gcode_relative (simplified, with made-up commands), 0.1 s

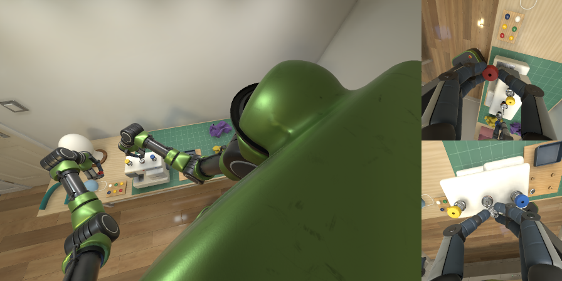R 635 -71 1076, -1 -1 -100, -69 -72 1, 7, tips 0 -12 144, 12 12 146, -12 12 146. L 704 123 1090, -17 10 -98, 82 -54 -19, 17, tips 0 17 144, 12 -17 145, -12 -16 146. Base. Camera 80 -53 1832, 33 -41 -85, -78 -62 0

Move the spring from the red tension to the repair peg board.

T1 G91 G1 X-17.2 Y-20.3 Z1.0 A-0.2 B0.1 C0.0 S0.0
T2 G91 G1 X0.0 Y0.0 Z0.0 A0.0 B0.0 C0.0 S2.1
